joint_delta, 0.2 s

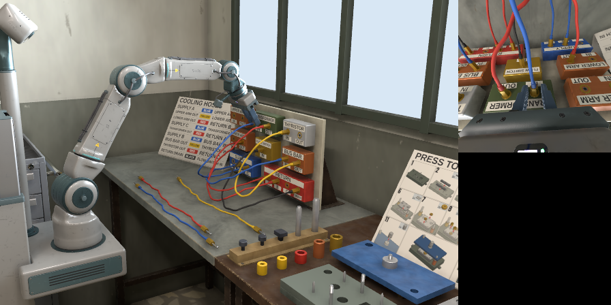R joints -9 25 -12 69 6 55 -3, 723 13 265, 53 0 -85, 0 100 0, 26. Torso joints 380. Base. Camera -266 -1459 611, 50 83 -25, 86 -51 0

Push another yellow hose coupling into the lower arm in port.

R500497500502500500500499
